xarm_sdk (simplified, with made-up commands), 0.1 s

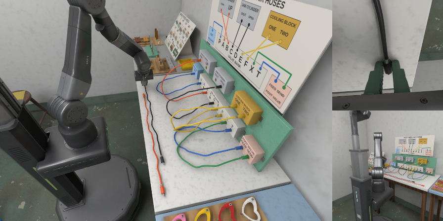R 452 300 817, 6 43 -90, -99 13 0, 13. Base. Camera 278 -635 1439, 24 70 -68, 94 -33 0
arm.set_servo_cartesian([451.6, 300.2, 816.6, -179.7, 25.9, -97.4])
arm.set_gripper_position(104)
base.move(0.0, 0.0, 0.0)

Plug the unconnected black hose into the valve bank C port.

arm.set_servo_cartesian([451.6, 300.2, 816.6, -179.6, 25.9, -97.4])
arm.set_gripper_position(0)
base.move(0.2, 0.0, 0.0)
